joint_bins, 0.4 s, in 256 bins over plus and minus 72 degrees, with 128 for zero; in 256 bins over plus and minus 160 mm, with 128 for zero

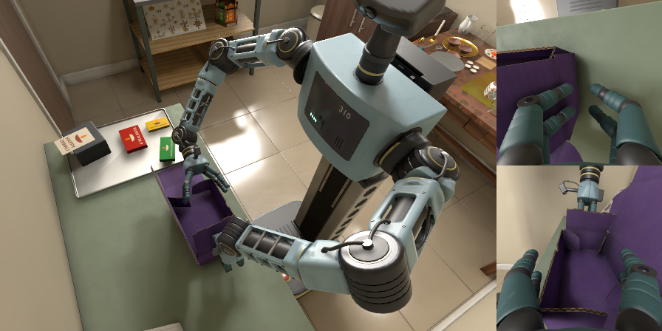R joints 43 57 -86 83 -8 54 133, 414 -121 879, 7 98 -17, 99 -5 12, 112, tips 18 -66 131, 19 66 131, -19 70 129, -19 -67 131. L joints 103 26 -134 100 -75 40 148, 441 82 873, -1 -22 -98, 5 97 -22, 23, tips 19 23 131, 19 -17 130, -19 -14 128, -19 22 131. Torso joints 749. Base. Camera 586 357 1723, -33 -49 -81, -88 48 7

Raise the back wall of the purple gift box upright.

128 127 128 127 128 129 128 255 128 128 128 128 128 128 128 125 129 128 128 128 120 107 131 113 118 154 145 80 128 128 128 128 123 129 128 123 129 128 128 128 129 128 128 128
